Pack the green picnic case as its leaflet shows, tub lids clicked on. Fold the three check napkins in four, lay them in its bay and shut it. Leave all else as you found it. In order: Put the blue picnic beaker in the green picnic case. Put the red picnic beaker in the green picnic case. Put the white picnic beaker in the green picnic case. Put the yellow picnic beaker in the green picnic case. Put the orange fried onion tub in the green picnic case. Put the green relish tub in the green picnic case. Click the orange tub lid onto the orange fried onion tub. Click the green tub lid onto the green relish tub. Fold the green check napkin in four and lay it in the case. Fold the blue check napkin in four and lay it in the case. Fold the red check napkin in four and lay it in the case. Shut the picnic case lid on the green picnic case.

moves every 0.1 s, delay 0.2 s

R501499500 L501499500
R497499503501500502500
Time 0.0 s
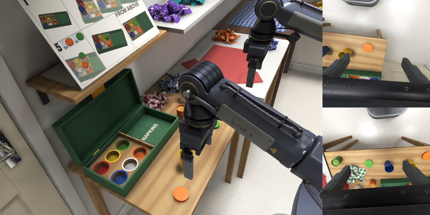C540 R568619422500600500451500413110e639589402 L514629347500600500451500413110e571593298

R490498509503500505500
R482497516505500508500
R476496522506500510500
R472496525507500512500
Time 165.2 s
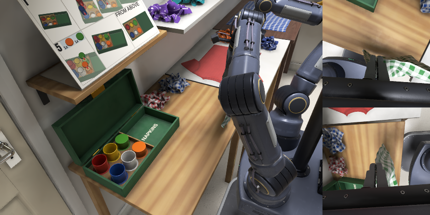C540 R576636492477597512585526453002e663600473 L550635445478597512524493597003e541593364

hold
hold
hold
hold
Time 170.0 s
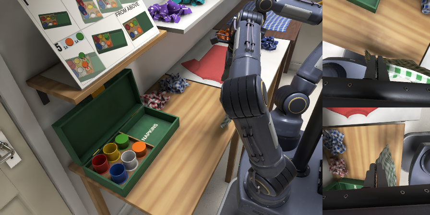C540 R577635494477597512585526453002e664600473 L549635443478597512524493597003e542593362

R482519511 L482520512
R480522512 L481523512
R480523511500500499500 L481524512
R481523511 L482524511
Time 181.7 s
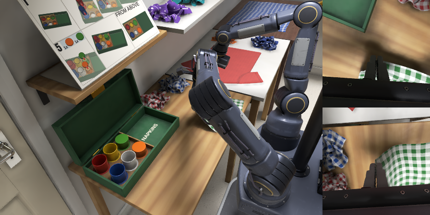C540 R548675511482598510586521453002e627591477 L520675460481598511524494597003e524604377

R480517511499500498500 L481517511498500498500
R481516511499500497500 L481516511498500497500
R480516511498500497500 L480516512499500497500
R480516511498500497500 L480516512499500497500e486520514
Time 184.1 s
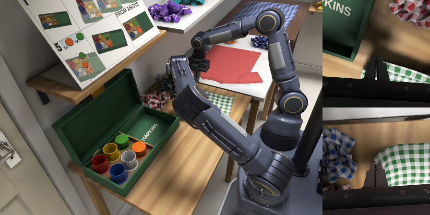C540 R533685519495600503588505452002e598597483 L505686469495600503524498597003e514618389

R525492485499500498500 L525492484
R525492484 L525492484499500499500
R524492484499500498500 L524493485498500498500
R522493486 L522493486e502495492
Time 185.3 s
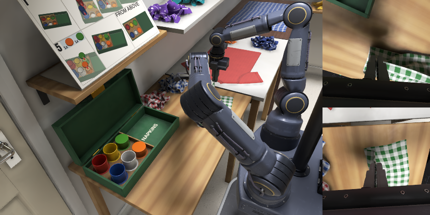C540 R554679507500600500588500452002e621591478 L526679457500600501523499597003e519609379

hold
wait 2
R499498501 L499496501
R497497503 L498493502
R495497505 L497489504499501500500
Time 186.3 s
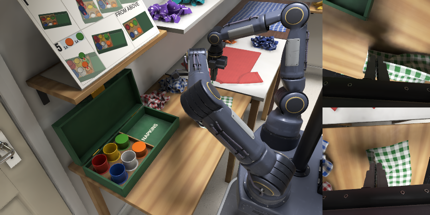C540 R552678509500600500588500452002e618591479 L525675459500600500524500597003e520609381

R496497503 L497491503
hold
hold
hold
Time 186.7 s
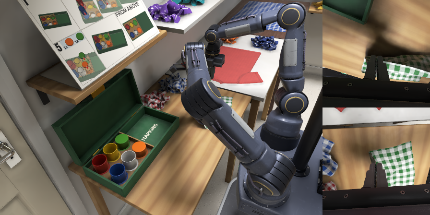C540 R549677512500600500588500452002e616592480 L523670461500600500524500597003e520609383

L500499499
hold
R503501498 L503501497500499500500
R506503497500499499500 L508505495
R510506495 L512508493500498500500
R512508494500498500500 L516510492500497500500
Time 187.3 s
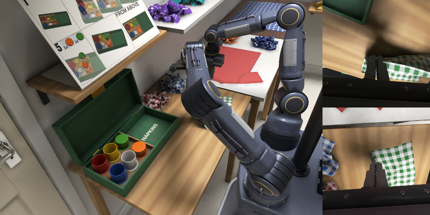C540 R549677512500600500588500452002e616592480 L523670461500600500524500597003e520609383

R513508494500497500500 L517511491500497500500
R513508494500497500500 L518512491500497500500
R513509493500497500500 L517512491500497500500
R513509493501497500500 L517512491500497500500
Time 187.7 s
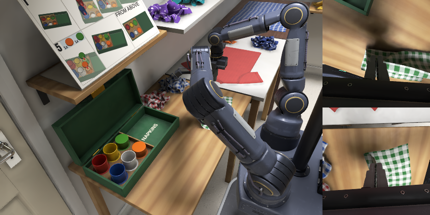C540 R553680510500600500589499455002e619591479 L529674458500600500520500598003e521607381

R513510493501497500500 L517513491500497500500
R512510494500497500500 L517514491
R513511494 L516514492500498500500
R513511494500498500500 L516514492
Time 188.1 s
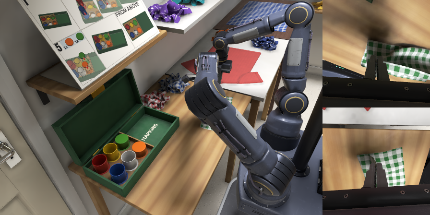C540 R559685507500600500591500459002e624591479 L537681455500600500516500599003e523606380

R512512493500498500500 L516514492500499500500
R511512494500498500500 L515515492500499500500
R511512494500498500500 L514515492500498500500
R512512494500498500500 L515516492
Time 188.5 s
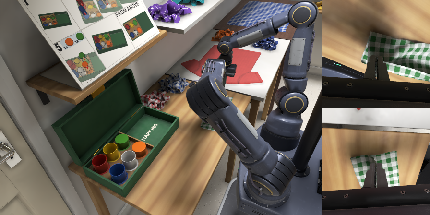C540 R564689506500600500592500461002e626591478 L543686453500600500514500599003e524605380

R511513494 L515517493
R510514495 L513518493
R508513496 L511517494
R506511496 L509515495
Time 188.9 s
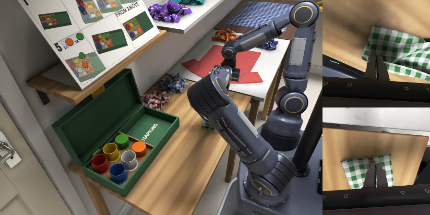C540 R568695504500600500593500464002e627591478 L548693450500600500512500599003e524605382

R504508497 L506511496
R503506498 L504508497
R502503499 L503504498
hold
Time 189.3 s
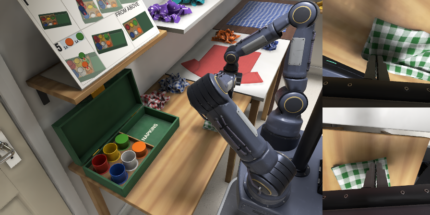C540 R571700502500600500593500464002e626591479 L552699448500600500512500599003e524606384

hold
hold
R498494500 L496494501
R494488502 L492488503
R491481503 L487480505
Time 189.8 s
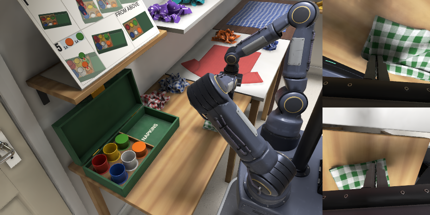C540 R571701502500600500593500464002e626591479 L553701448500600500512500599003e524606385

R489478504 L484476507500501500500
R487476505 L482474508500502500500
R485477506 L481475508
R484480506500501500500 L479477509500501500500e494503495
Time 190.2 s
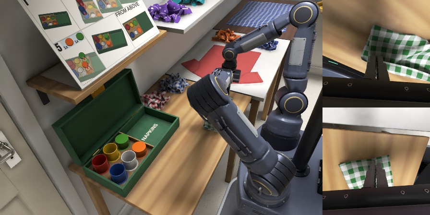C540 R568694504500600500593500464002e627591478 L548694450500600500513500599003e524605382

R483482507500502500500 L477479510
R481484508500502500500 L475482511
R481486509501502500500 L476485511
R479488510501503500500 L474486512
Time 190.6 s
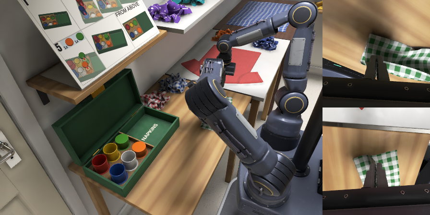C540 R560685507500600500592499462002e623591479 L538683454500600499514500599003e522607380

R478491510500503500500 L473488513
R477495510500503500500e475503502 L472492513
R477497511500503500500 L473497513
R477500511500503500500 L473503513
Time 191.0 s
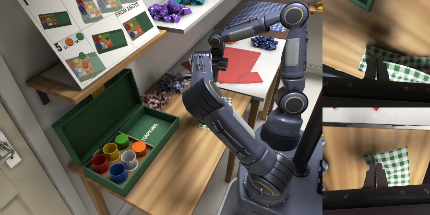C540 R551681511501600500591499459002e615592480 L526678459500600499514501599003e520609383

R477504512 L473508514
R477508511500502501500 L474513513
R478510510501502501500 L475514512
R479512510501503501500 L475516511
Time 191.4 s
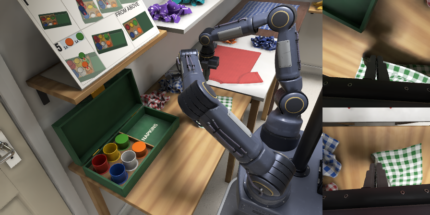C540 R542681515501600500590499456002e607594481 L516679464500600499514501599003e517613387

R480513510 L477517511
R480515510500501500500 L478519511501500500500
R480518510 L479520511
R483518509 L482519509
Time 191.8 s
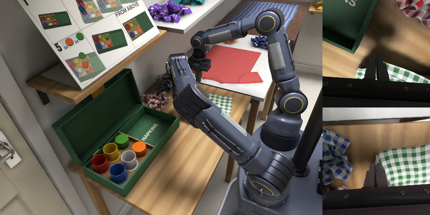C540 R533686519500600500588500453002e597598484 L506686469501600499514501599003e514619392

R486516507 L486517507
R490512505 L489513505
R493509503 L492510503
hold
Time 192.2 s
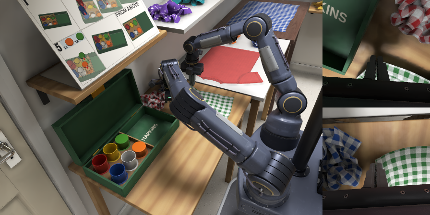C540 R525694523500600500588500452002e588603487 L498694473501600500515500599003e511625396

L499501500
hold
hold
R504496498 L506496497500497501500
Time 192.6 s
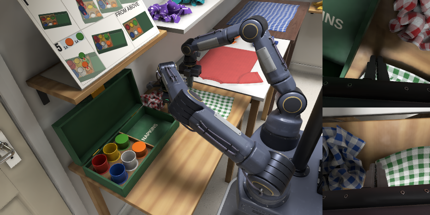C540 R524696524500600500588500453002e586605488 L495697474500600500514500599003e511628398

R509492495 L512492494500494501500
R515488492500499500500 L518488491500490500500
R519486491 L521487489500488500500
R521486490500498500500 L523487488500487500500e504486488
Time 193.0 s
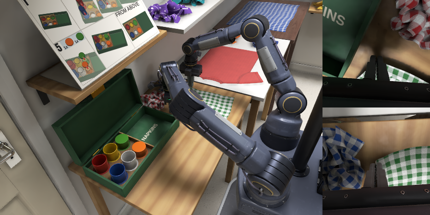C540 R526695523500600500588500453002e589603487 L498695473500600500509500600003e512624396

R521488490 L524488487500486500500
R521491489500498500500 L525491487500485500500
R521493489 L525493487500484500500
R521495489500498500500 L526495487500484500500
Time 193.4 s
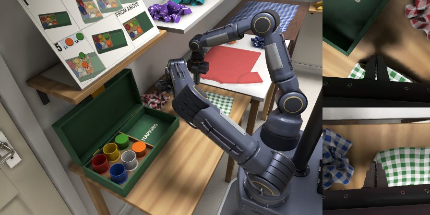C540 R533690520500600500589500455002e596598485 L507691469500600500492500600003e514619392

R521497488500498500500 L526497486500483500500
R521498488500498500500 L525498487500483500500
R521498489500498500500 L525498486500484500500
R522498489 L526498486500484499500
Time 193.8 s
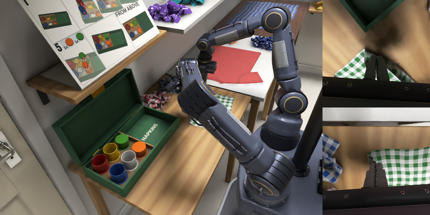C540 R542688516500600500590500457002e605595483 L518689464499600500469500595003e518612388

R522499489500498499500 L525499486500484499500
R520499489 L524499488500484500500
R517499490500498500500 L521498489500487500500
R513499493 L516499491500490500500
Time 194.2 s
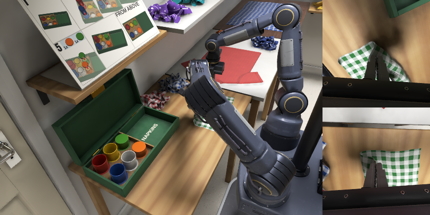C540 R551688512500600500591500459002e614592481 L528689459500600500447500585003e523607384

R509499495 L511499494500493500500
R505499497 L505499497
L502499498
hold
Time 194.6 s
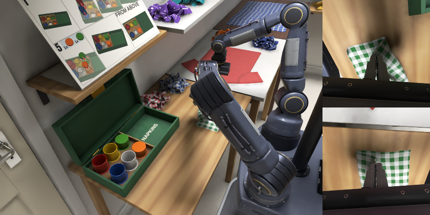C540 R557688509500600500592500461002e619592480 L535688456499600500435499576003e527604383

R500499499
hold
hold
R503501498 L504501497500498500500
R507504496500499500500 L508503495500497500500
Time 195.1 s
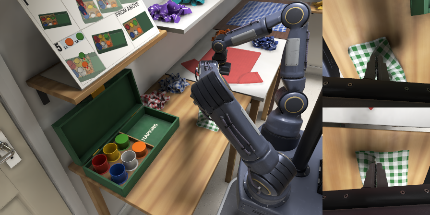C540 R557688509500600500592500461002e620591480 L535688456500600500434500576003e527604382

R511506494 L513506493500496500500
R512507493 L516507492500494500500
R513508493500499500500 L517508491500494499500
R514508493 L517509490500494499500
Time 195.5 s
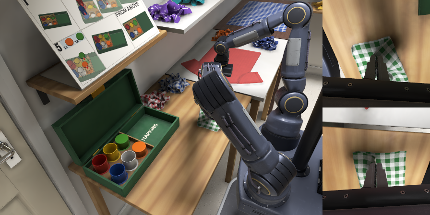C540 R560690507500600500592500462002e621591479 L539690454500600500431500572003e528603382

R513509493 L516509490500494500500
R512510493500499500500 L516509491500495500500
R512511494 L515511491500496500500
R511512494 L514512492
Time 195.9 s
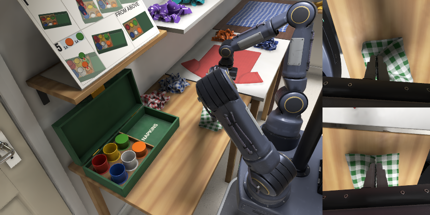C540 R565694505500600500593500463002e625591479 L546694451500600500425500566003e530601382

R510512495500499500500 L513511492500498500500
R509510495 L511509494
R507507496 L509507495500499500500
R504505497 L506505496500499500500
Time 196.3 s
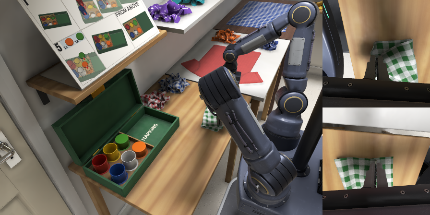C540 R570699503500600500593500464002e626591479 L552699448500600500422500563003e532601383

L503502497
R501500499
hold
hold
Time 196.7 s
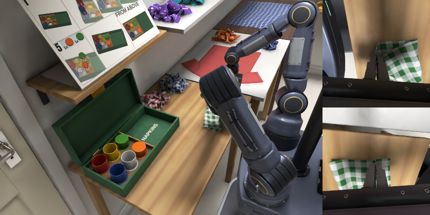C540 R571701502500600500593500464002e626591479 L554701447500600500422500562003e532601384

R498494501 L496494501500504500500
R495489502 L492488504500508500500
R492482503 L487481507500511500500
R490479504 L484478508500514500500
R489477505 L482475509500516500500e491504493
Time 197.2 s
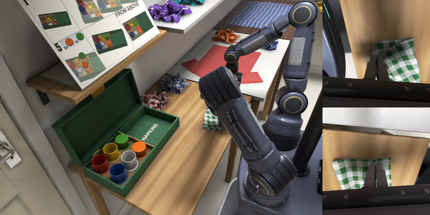C540 R570699503500600500593500464002e627591479 L552698448500600500425500566003e532601383

R488478505500501499500 L482476509500516500500e491505495
R486479506 L481477510500516501500e492505498
R485481507501502500500 L479480511500516501500
R483485508 L478484512500517500500
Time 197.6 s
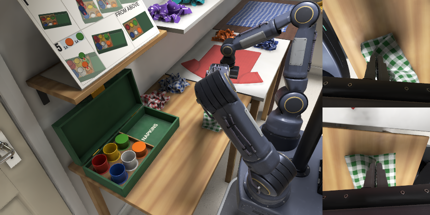C540 R565689505501600500593499463002e627591478 L544688452500600500443500582003e528602380

R481487509500502500500 L476487512500517500500
R479489510500503500500 L475488513500517500500
R479489510500503500500e479501502 L474488513501517500500
R480491510500503500500e479501501 L476490512501517500500
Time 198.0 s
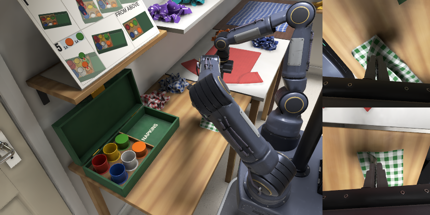C540 R558683508500600500592500462002e623591479 L536682456500600499462501593003e525605381

R479493510500503500500 L475492513500517501500
R479499511 L475500513500515501500
R479505511500502500500 L475507513500512500500
R479509511500502501500 L475512512500511500500
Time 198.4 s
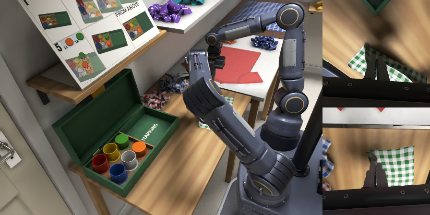C540 R549680513501600500590499457002e614592480 L524678462500600500486500599003e521609384

R478511511501502501500 L475514512500511500500
R479512511501502500500 L476515512501510500500
R479513510500502500500 L476516512501510500500
R481515509500502500500 L478518511500509501500
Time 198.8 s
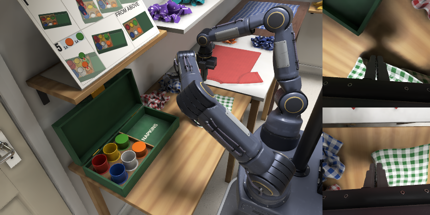C540 R540683517500600500589500455002e604595482 L514682467500600499503501600003e516615389

R482517509 L479520511500508501500
R484519509 L481521510501507500500
R485521508 L482522509501506500500
R488521506 L485522508500505500500
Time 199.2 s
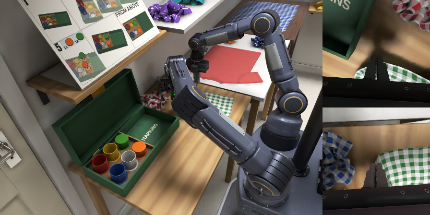C540 R531690521501600500588499453002e594600485 L504690472500600499516501599003e513622394

R491518504 L489520506500503501500
R495514502 L495516503
R499510500 L498512500
R501504500 L500506499
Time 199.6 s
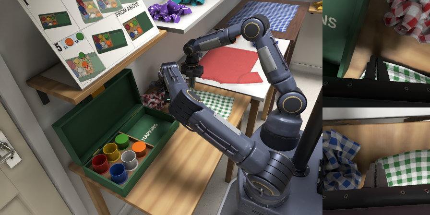C540 R526699524501600500588499453002e585605488 L497700475500600500523500597003e510630399

R501501499
L501499499
hold
L501499499500501500533
hold
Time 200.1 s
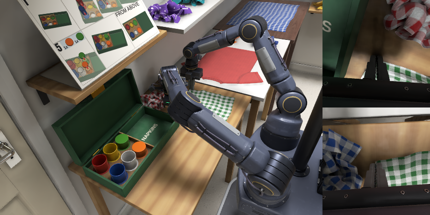C540 R526701524501600500588499453002e585606489 L497703475500600500523500597003e510630399

hold
hold
L500499499
hold
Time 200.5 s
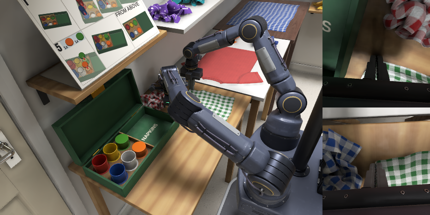C540 R526701524501600500588499453002e585606489 L497702475500600500524500597017e510630399

hold
hold
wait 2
L501493499501496500500
L501487499501491500505
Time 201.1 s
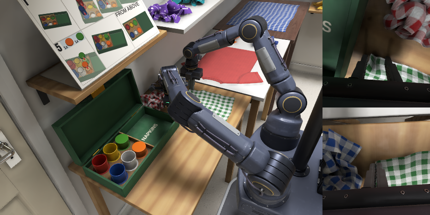C540 R526701524501600500588499453002e585606489 L497702475500600500524500597036e510630399

L501480498500487500500
L501478497500484499506e503494498
L500478497500483500500e503494497
L500483497500483500500
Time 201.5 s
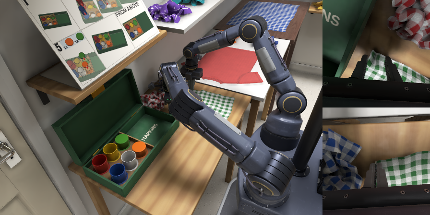C540 R526701524501600500588499453002e585606489 L497697475500600500511500599036e511628398

L501489498500482500500
L501495497500482500500
L500497497500483500500
L500497498500483500500
